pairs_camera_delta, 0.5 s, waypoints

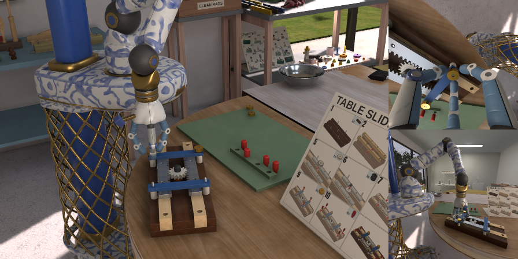R -114 56 1264, 4 90 43, -20 -41 89, 31, tips 0 -23 146, 21 11 146, -20 14 146. Base. Camera 1426, -4 -90 -42

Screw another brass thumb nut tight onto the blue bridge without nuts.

position x=+16 y=-32 z=+4 rotation rx=-0.4 ry=-7.0 rz=-3.3 grip=-1 thumb thumb_x=+0 thumb_y=+1 thumb_z=+0 index index_x=+0 index_y=+1 index_z=+0 middle middle_x=+0 middle_y=-3 middle_z=+0
